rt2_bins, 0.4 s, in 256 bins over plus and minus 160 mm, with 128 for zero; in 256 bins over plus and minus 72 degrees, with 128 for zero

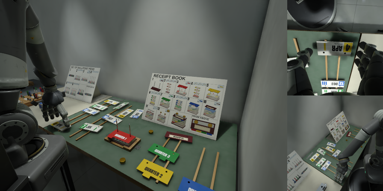R 393 111 52, 0 1 -100, 48 88 1, 136, tips 0 -81 176, 30 79 178, 0 78 178, -30 78 178. Base. Camera -286 -436 449, 93 7 -35, 7 -100 -3

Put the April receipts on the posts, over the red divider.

0 128 128 126 128 128 128 26 128 128 128 128 128 128 128 128 128 128 128 128 128 128 128
